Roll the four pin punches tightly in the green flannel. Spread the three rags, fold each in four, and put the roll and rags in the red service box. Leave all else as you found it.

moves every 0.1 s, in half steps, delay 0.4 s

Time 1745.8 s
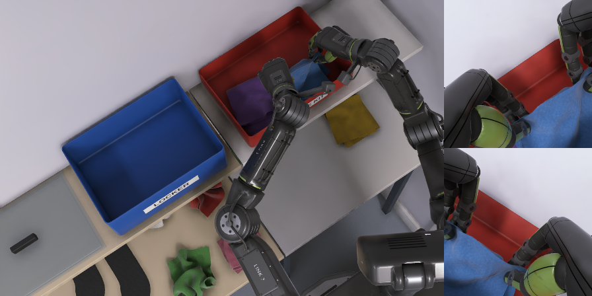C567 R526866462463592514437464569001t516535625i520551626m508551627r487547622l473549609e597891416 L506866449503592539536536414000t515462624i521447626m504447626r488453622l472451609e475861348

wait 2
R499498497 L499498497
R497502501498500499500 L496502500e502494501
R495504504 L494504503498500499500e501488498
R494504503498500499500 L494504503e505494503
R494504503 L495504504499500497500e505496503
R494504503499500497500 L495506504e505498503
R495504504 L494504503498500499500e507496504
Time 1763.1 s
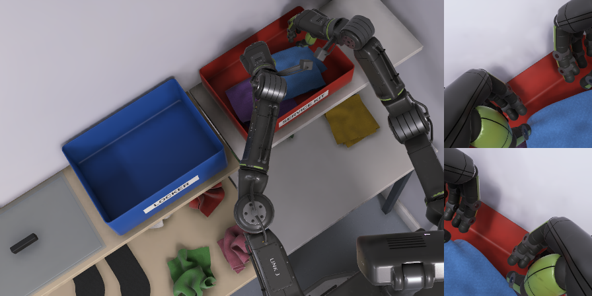C567 R515868476468594507436473572008t514537623i521557625m504562626r487563623l472563609e586880416 L495867462508594533538528412012t515465624i520439625m504438626r487439622l472437610e485847350

R521470466 L515470465497500498500
R524472465497498498500 L519472462
R525474464495498497500 L520474461497500498500
R525474464497500498500 L518472460496500495500
R525474464497500498500 L517472461496502495500
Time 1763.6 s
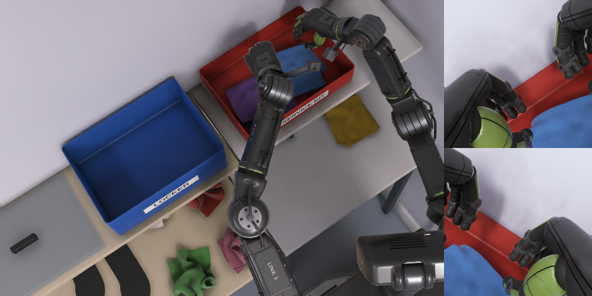C567 R520857469467594507436472572021t515529624i521564625m504565625r488565622l473567609e587876417 L499856455507594533538528412021t515471624i521435625m504435626r487434622l472433610e482840346

R522476464497500498500 L519474462497502498500
R518480471497500498500 L513480468
R514484478 L508486477498500499500
R507490488 L505492487
L501496494498500499500
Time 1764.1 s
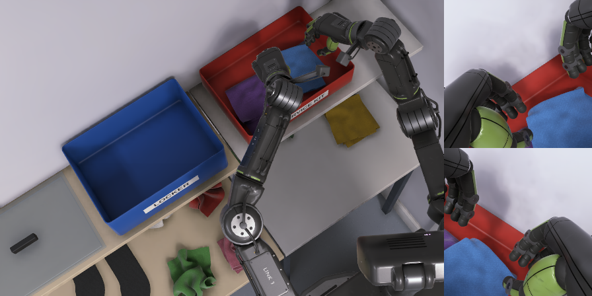C567 R527850460469595504435476572021t515529624i521564625m504565625r488565622l473567609e590874418 L504850445510595530538524411021t515471624i521435625m504435626r487434622l472433610e479835342

hold
hold
hold
hold
R499496493
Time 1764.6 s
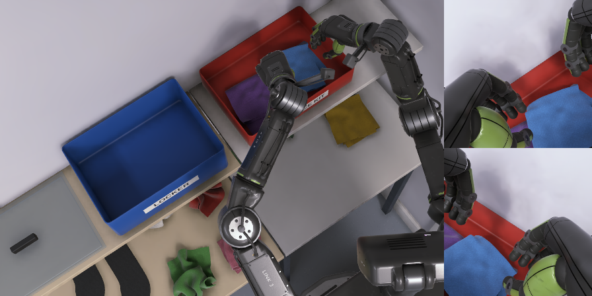C567 R530848457470595503435477573021t515529624i521564625m504565625r488565622l473567609e591873418 L506847442510595528539522411021t515471624i521435625m504435626r487434622l472433610e478833340

R499496493 L499498493
hold
hold
hold
R497500501501500498500t500492500i500509500m500508500r500509500l500508500 L493494492
R494502503 L486492483501502503500e490494490
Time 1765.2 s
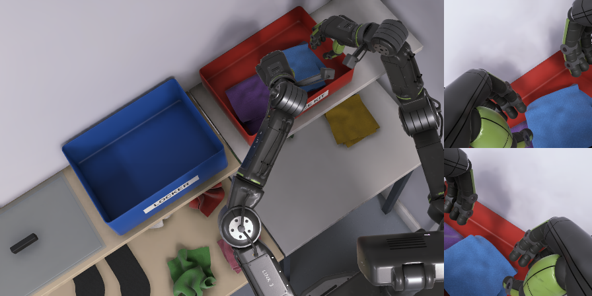C567 R530848456470595503435477573021t515529624i521564625m504565625r488565622l473567609e591873418 L506847441510595528539522411021t515471624i521435625m504435626r487434622l472433610e478833340

R491504509502502497500m500507500 L477488476502506505500e479492484
R489506512503502495500 L471486470501506507500
R489506512 L470484467501506507500
R489508515504502497500 L472486468501508507500
R489508515505502496500 L472486468501506507500
R489510515505502496500 L471486470501506507500
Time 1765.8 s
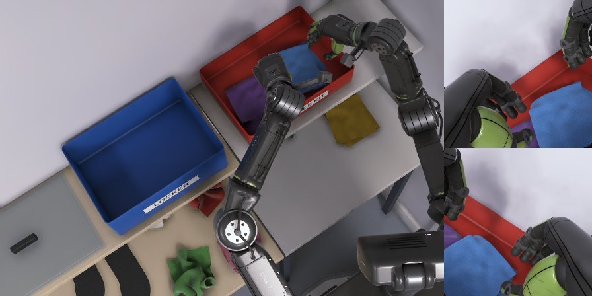C567 R529849458471596503435478573036t515522624i521573625m504572625r488573622l473575609e590872418 L504846439509595528536523410021t515471624i521435625m504435626r487434622l472433610e475832337

R488514514505502496500 L474486472501506507500
R487520515503502495500 L477486471500506509500
R486524517504502493500 L479486472500504509500
R487526520505502491500 L481488476502504508500
R485528519505502491500 L483488477502504508500e487492482
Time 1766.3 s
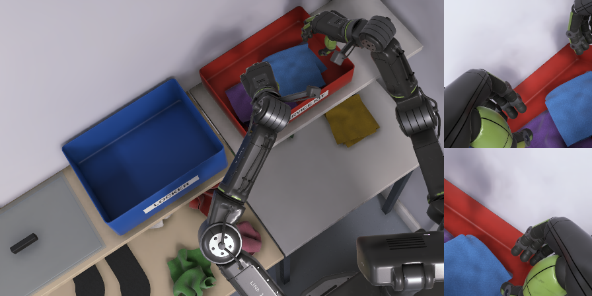C567 R526852463475597507435478573037t515521624i521573625m504573625r488574622l473575609e589872417 L495843431504596529529526408021t515471624i521435625m504435626r487434622l472433610e467831331

R486528517505502491500 L483486477502502508500
R489522515505502491500 L487488479502502508500
R492516509503502495500 L490492485502502505500
R496506503
hold
